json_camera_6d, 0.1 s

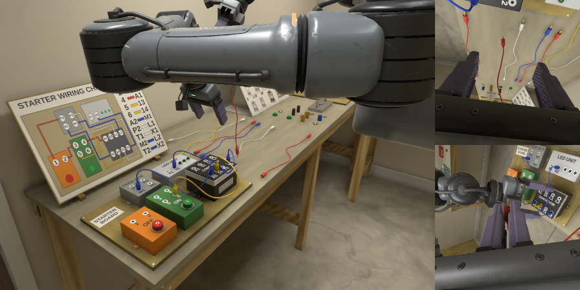R -12 -296 886, -46 84 -28, 0 31 95, 10. L -19 -84 903, 29 61 73, -80 -26 54, 75. Base. Camera 1353, 0 -90 -43
{"right": {"position": [-0.012, -0.296, 0.886], "rotation": [-0.889, -0.433, 0.148, 0.005, 0.315, 0.949], "gripper": 0.010}, "left": {"position": [-0.019, -0.084, 0.903], "rotation": [-0.518, 0.747, -0.416, -0.803, -0.259, 0.536], "gripper": 0.075}, "base": [0.000, 0.000, 0.000]}

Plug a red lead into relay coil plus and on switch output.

{"right": {"position": [-0.012, -0.343, 0.863], "rotation": [-0.890, -0.432, 0.146, 0.004, 0.314, 0.949], "gripper": 0.000}, "left": {"position": [-0.018, -0.066, 0.918], "rotation": [-0.518, 0.748, -0.415, -0.805, -0.261, 0.534], "gripper": 0.075}, "base": [0.000, 0.000, 0.000]}
